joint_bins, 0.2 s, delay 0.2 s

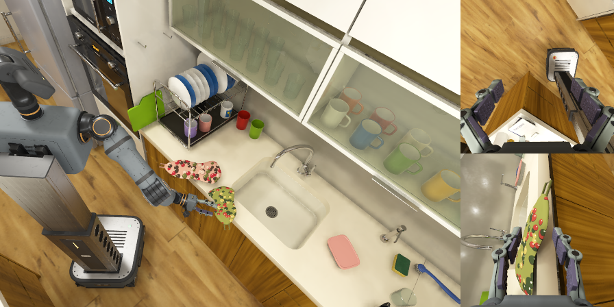R joints -60 42 88 -32 -82 42, -8 -659 925, -17 -95 -24, -28 29 -92, 53. L joints -4 133 120 127 -67 23, 402 337 1272, 0 0 -100, 0 -100 0, 106. Torso joints 887. Camera -605 -552 2213, 60 -13 -79, -2 -99 15

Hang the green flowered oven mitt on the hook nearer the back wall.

141 120 104 108 133 151 127 128 128 128 128 128 128 255 128
